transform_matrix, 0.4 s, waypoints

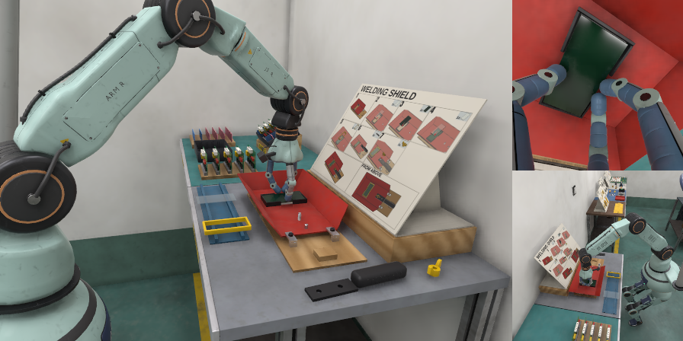R 532 130 44, 0 6 -100, 27 96 5, 29, tips 0 -46 147, 10 6 148, -8 6 146. Base. Camera 29 -589 390, 48 82 -32, 87 -50 1
matrix: -0.963 0.268 -0.001 0.532 0.268 0.962 0.057 0.130 0.016 0.055 -0.998 0.044; gripper: 0.029; thumb: 0.000 -0.046 0.147; index: 0.010 0.006 0.148; middle: -0.008 0.006 0.146
base: 0.000 0.000 0.000

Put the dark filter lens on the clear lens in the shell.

matrix: -0.963 0.269 -0.019 0.532 0.269 0.963 -0.001 0.131 0.018 -0.006 -1.000 0.036; gripper: 0.013; thumb: 0.000 -0.035 0.146; index: 0.008 0.000 0.145; middle: -0.008 0.002 0.145
